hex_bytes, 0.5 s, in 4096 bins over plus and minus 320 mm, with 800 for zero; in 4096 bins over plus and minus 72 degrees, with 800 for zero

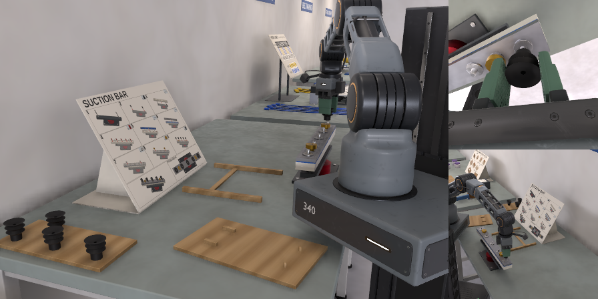R 340 247 1388, 0 100 0, 60 0 80, 37. Base. Camera 416, 0 27 96, 100 0 0

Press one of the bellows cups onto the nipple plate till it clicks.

7FB7FE850800800800B72800800800
